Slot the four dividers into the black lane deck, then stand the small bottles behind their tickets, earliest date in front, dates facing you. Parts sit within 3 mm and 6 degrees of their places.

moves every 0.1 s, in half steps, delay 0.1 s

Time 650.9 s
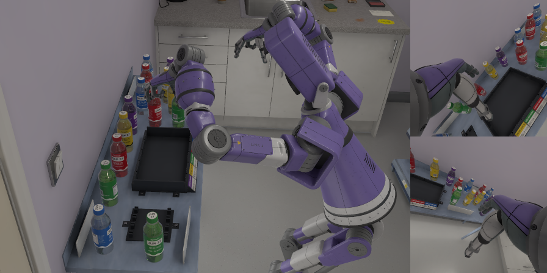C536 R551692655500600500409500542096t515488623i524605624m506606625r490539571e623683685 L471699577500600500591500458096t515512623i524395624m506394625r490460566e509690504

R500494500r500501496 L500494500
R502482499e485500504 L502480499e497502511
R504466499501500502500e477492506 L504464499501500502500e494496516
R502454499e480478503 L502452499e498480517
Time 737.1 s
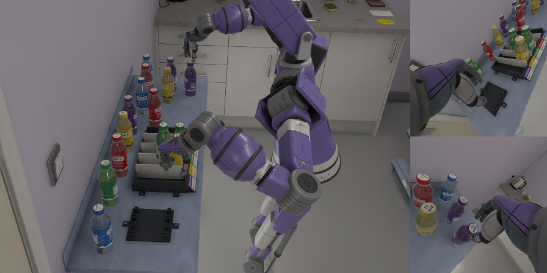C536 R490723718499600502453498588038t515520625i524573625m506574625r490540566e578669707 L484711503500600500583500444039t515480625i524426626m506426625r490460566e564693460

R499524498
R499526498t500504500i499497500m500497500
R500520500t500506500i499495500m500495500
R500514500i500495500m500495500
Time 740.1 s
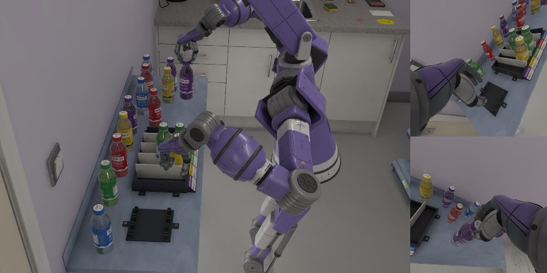C536 R487698656498600501403498525023t514528624i524566625m505567625r490544555e567657702 L484711503500600500583500444039t515480625i524426626m506426625r490460566e564693460

R492448384500454500500e448460466
R492448384500454500500e444462461
R492454386498456501500e443468457
R494454386498456501500e444470453
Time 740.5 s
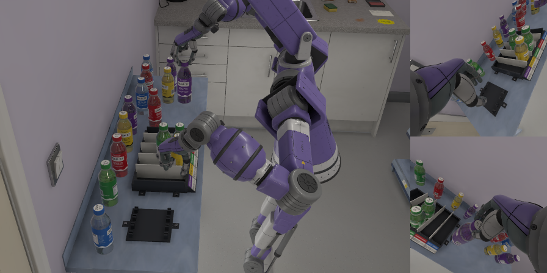C536 R486687632499600501400499491023t514528624i524566625m505567625r490544555e555649695 L484711503500600500583500444039t515480625i524426626m506426625r490460566e564693460

R494454384498454501500e442470445
R493464382498454501500e438478440
R493474380498456501500e437486436
R493480380498456501500e438492430
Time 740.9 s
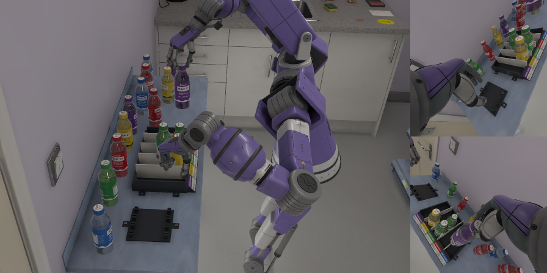C536 R485680610499600500408499462023t514528624i524566625m505567625r490544555e542643683 L484711503500600500583500444039t515480625i524426626m506426625r490460566e564693460

R493490380498456501500e438498423
R492496378498456501500e439504417
R493498382498456501500e444508414
R495508388498456501500e448518414
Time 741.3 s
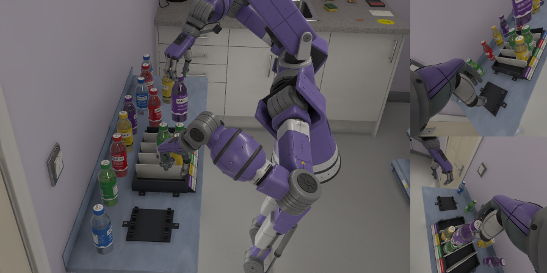C536 R484676583499600499426499433023t514528624i524566625m505567625r490544555e529642666 L484711503500600500583500444039t515480625i524426626m506426625r490460566e564693460

R496520400499456502500e454532421
R495542421501456502500e460544436
R496564445498456501500e468556457
R498590468498456501500t503521493m501490496e471574477
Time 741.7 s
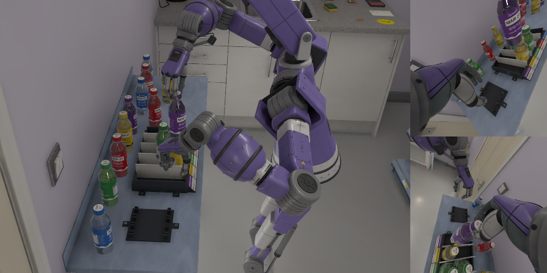C536 R483680559499600499452499412023t514528624i524566625m505567625r490544555e519648648 L484711503500600500583500444039t515480625i524426626m506426625r490460566e564693460

R498604486498456501500e476582488
R499616496500456500500e481588493
R500612500500458500500e489584490
R502604501500462500500e493576488
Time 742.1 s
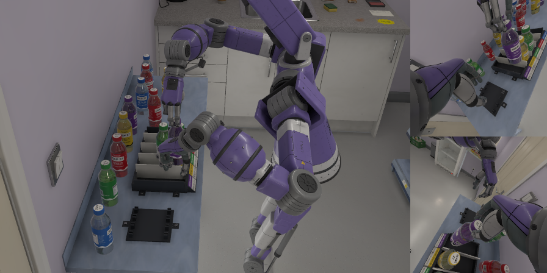C536 R482701553500600498484499401023t515528624i524566625m507567625r490544555e513665644 L484711503500600500583500444039t515480625i524426626m506426625r490460566e564693460

R502590499500470500500e496564486
R500570500501478502500e499548488
R500544500501486502500e502528491
R502522499e501514496
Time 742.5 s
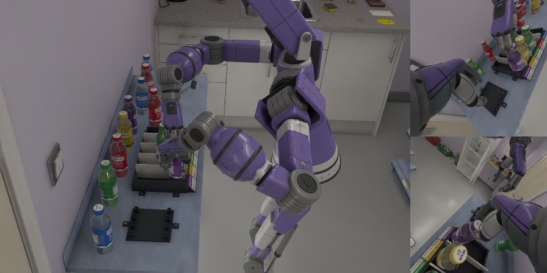C536 R482724553500600499512499401023t515528624i524566625m507567625r490544555e512680641 L484711503500600500583500444039t515480625i524426626m506426625r490460566e564693460

Re499504498
R500498500500500500500
hold
hold
R501502502
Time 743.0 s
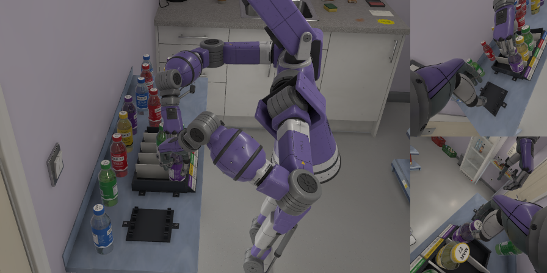C536 R482727553500600499515499401023t515528624i524566625m507567625r490544555e512682640 L484711503500600500583500444039t515480625i524426626m506426625r490460566e564693460

R501506502
R500506500
R500504500t502516496i499492498m499492497
R500502500t501505499i499497499m500497499
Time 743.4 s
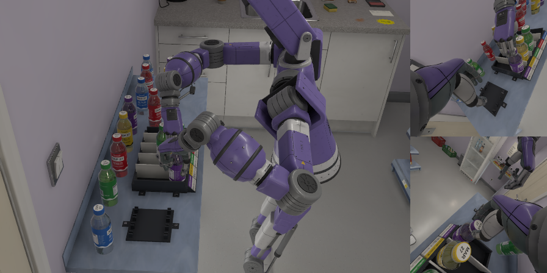C536 R482728553500600499515499401023t515528624i524566625m507567625r490544555e512683641 L484711503500600500583500444039t515480625i524426626m506426625r490460566e564693460

R500502500t500499500i500501500m500501500
Rt500499500i500501500
Rt500499500i500502500m500502500
R500502500t500498500i500502500m500503500
Rt500494500i500506500m500506500r500499502
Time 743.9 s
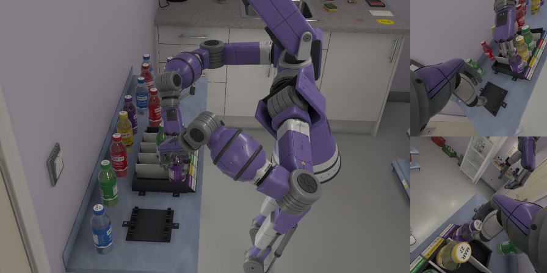C536 R482729553500600499515499401028t515525625i524569625m507569625r490544555e512683641 L484711503500600500583500444039t515480625i524426626m506426625r490460566e564693460

Rt500493500m500505500r500499505
Rt500495500r500499505
Rt500498500r500499505
Rr500499505
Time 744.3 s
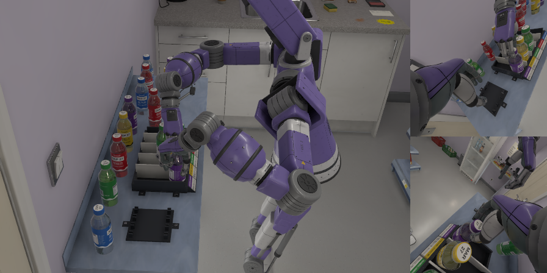C536 R482729553500600499515499401040t515519625i524574625m507574625r490542560e512683641 L484711503500600500583500444039t515480625i524426626m506426625r490460566e564693460

Rt500501500r500499504
R500492500r500499504
R498482501r500499502
R497466505500506500500
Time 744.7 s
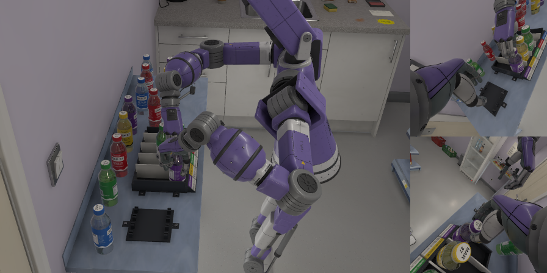C536 R482727553500600499515499401039t515520625i524574625m507574625r490541565e512683641 L484711503500600500583500444039t515480625i524426626m506426625r490460566e564693460

R495452512500514500500i499500500
R481446530500522500500e504460532
R468454552500530500500e510462545
R454470576500536500500e516476560
